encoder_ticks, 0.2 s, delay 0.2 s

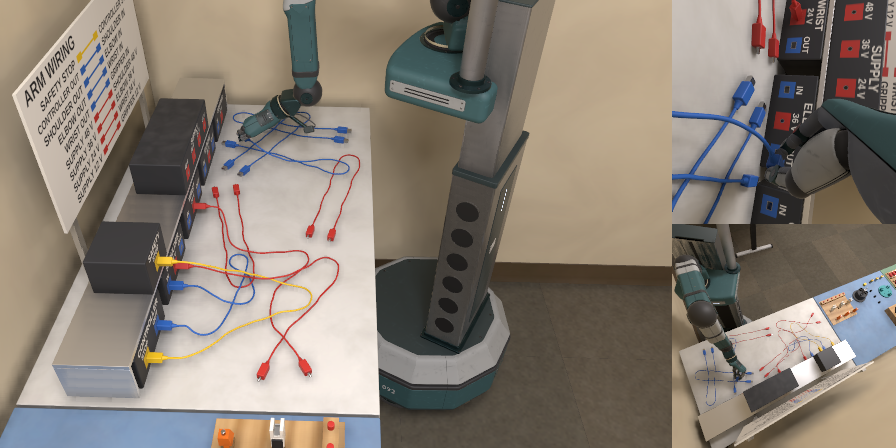R joints -28 66 117 -59 -58, 527 226 868, 66 -22 -71, 33 94 1, 2, tips 15 35 124, 16 59 125, 7 45 62. Torso joints 798. Base. Camera -399 1348 1814, 37 -65 -66, -86 -50 1
1729,2803,3378,1377,1389,2,15,35,124,16,59,125,7,45,62,798,0,0,2048

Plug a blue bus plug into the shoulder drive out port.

1602,2798,3371,1376,1380,0,19,65,109,22,28,109,7,45,62,798,0,0,2048
